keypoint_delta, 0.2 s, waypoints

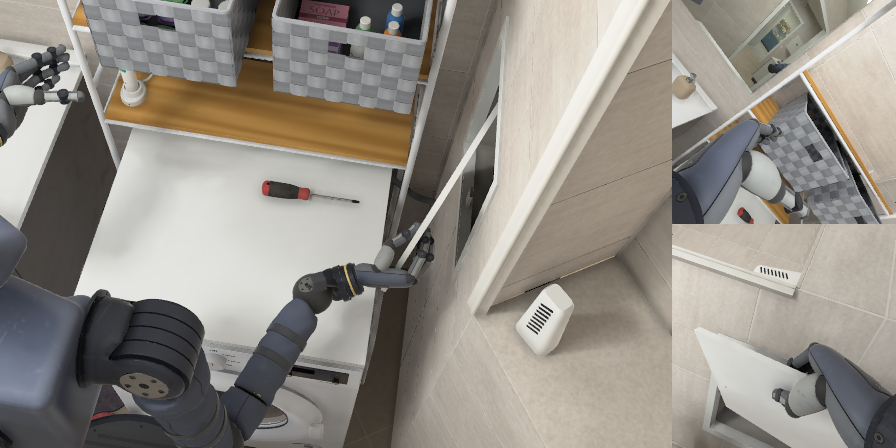R 214 1169 641, 53 -40 75, 82 0 -58, 3, tips 17 36 124, 21 54 126, 4 53 125, -12 51 121, -27 49 109. L -358 933 771, 91 3 42, 42 -20 -89, 96, tips 15 12 123, 21 -106 124, 4 -106 125, -13 -107 122, -28 -104 102. Camera 1442, 5 87 49, 100 -6 0

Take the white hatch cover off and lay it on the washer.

R459499455506497494498497499t504543474i497473485m501488493r501496498l500500500 L501500499499498500499500500
